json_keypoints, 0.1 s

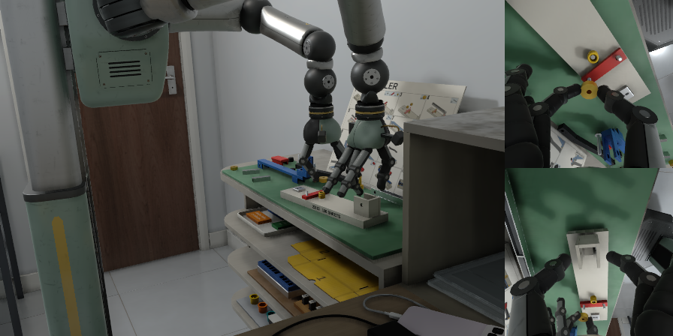R 528 -182 877, 0 0 -100, -95 -30 0, 46, tips 0 -33 145, 23 102 129, 0 31 146, -23 101 130. L 499 5 856, 1 0 -100, -89 46 -1, 19, tips 0 19 144, 23 -78 145, 0 -17 146, -23 -84 143. Base. Camera 30 -1125 1203, 24 94 -25, 96 -26 -6
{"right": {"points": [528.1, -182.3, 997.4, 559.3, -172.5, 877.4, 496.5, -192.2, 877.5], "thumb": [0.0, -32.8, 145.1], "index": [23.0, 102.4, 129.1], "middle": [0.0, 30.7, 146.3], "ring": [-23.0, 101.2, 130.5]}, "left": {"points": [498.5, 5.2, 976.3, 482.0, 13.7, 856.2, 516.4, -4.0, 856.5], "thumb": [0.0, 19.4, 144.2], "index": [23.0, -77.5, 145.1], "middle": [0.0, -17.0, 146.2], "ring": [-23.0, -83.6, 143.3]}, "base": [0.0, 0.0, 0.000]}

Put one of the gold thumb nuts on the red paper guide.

{"right": {"points": [530.0, -182.2, 984.4, 561.2, -172.4, 864.3, 498.2, -192.2, 864.5], "thumb": [0.0, -32.6, 145.3], "index": [23.0, 102.1, 129.5], "middle": [0.0, 30.8, 146.2], "ring": [-23.0, 102.7, 129.0]}, "left": {"points": [498.7, 5.2, 976.3, 488.6, 10.3, 856.3, 510.0, -0.6, 856.4], "thumb": [0.0, 11.4, 141.6], "index": [23.0, -77.6, 145.0], "middle": [0.0, -5.0, 141.2], "ring": [-23.0, -88.2, 139.2]}, "base": [-0.1, 0.0, 0.000]}
